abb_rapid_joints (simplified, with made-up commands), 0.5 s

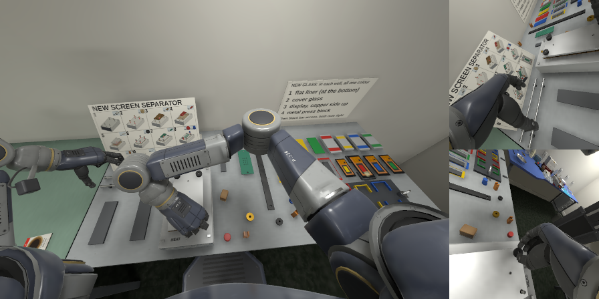R joints -21 83 -92 81 112 -112 -128, 232 67 133, -1 0 -100, -58 -82 1, 10, tips 15 34 125, 24 59 125, 7 59 125, -10 40 66, -22 39 60. L joints 85 55 -57 101 85 -99 -44, 393 361 172, 0 0 -100, -65 76 0, 86, tips 15 4 125, 23 -97 126, 7 -97 125, -10 -40 66, -22 -39 60. Torso joints 567. Base. Head -6 52. Camera 108 -4 622, 62 -6 -78, -10 -99 0
T_ROB_R: MoveAbsJ [-20.7,83.3,-91.8,80.7,112.4,-111.6,-128.4], v10, fine, tool0;
T_ROB_R: g_MoveTo 10.1;
T_ROB_R: Set_thumb [15.2,34.0,124.8];
T_ROB_R: Set_index [24.3,59.2,125.4];
T_ROB_R: Set_middle [6.6,59.0,125.4];
T_ROB_R: Set_ring [-9.9,40.0,65.8];
T_ROB_R: Set_little [-21.7,39.2,60.0];
T_ROB_L: MoveAbsJ [84.7,54.7,-56.6,101.3,84.9,-99.0,-43.7], v10, fine, tool0;
T_ROB_L: g_MoveTo 86.4;
T_ROB_L: Set_thumb [15.3,4.2,124.7];
T_ROB_L: Set_index [23.3,-97.2,125.7];
T_ROB_L: Set_middle [6.8,-97.2,125.3];
T_ROB_L: Set_ring [-9.8,-40.1,66.4];
T_ROB_L: Set_little [-21.6,-39.1,59.9];
Set_torso [567.2];
Set_base [0.0,0.0,0.0];
Set_head [-5.8,51.6];

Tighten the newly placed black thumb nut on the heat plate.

T_ROB_R: MoveAbsJ [-15.4,81.2,-91.6,81.3,114.2,-104.8,-116.3], v50, fine, tool0;
T_ROB_R: Set_thumb [15.4,34.2,124.8];
T_ROB_R: Set_middle [6.6,58.9,125.4];
T_ROB_R: Set_ring [-9.9,40.0,65.6];
T_ROB_R: Set_little [-21.6,39.2,60.1];
T_ROB_L: MoveAbsJ [84.5,54.7,-56.6,101.0,84.9,-98.9,-43.7], v10, fine, tool0;
T_ROB_L: g_MoveTo 86.0;
T_ROB_L: Set_thumb [15.4,4.1,124.7];
T_ROB_L: Set_index [23.3,-97.3,125.7];
T_ROB_L: Set_middle [6.9,-96.5,125.2];
T_ROB_L: Set_ring [-9.9,-40.1,66.5];
T_ROB_L: Set_little [-21.4,-39.1,60.0];
Set_base [-0.1,0.1,0.0];
